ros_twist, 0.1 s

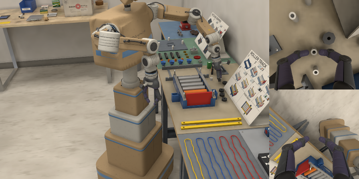R 342 -327 185, 0 0 -100, -98 18 0, 27, tips 0 -22 146, 0 21 147. L 509 370 11, 25 5 -97, 20 -98 0, 24, tips 0 20 130, 0 -21 131. Base. Camera 949 -1432 995, -47 73 -50, 86 51 -5

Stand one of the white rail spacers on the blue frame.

right_twist: {linear: {x: 0.000, y: 0.000, z: 0.000}, angular: {x: 0.00, y: 0.00, z: 0.00}}
right_gripper: {position: 0.027}
right_thumb: {thumb_x: 0.000, thumb_y: 0.000, thumb_z: 0.000}
right_index: {index_x: 0.000, index_y: 0.000, index_z: 0.000}
left_twist: {linear: {x: -0.004, y: -0.001, z: -0.016}, angular: {x: 0.00, y: 0.00, z: 0.00}}
left_gripper: {position: 0.017}
left_thumb: {thumb_x: 0.000, thumb_y: 0.000, thumb_z: 0.000}
left_index: {index_x: 0.000, index_y: 0.025, index_z: -0.005}
cmd_vel: {linear: {x: 0.000, y: 0.000}, angular: {z: 0.00}}
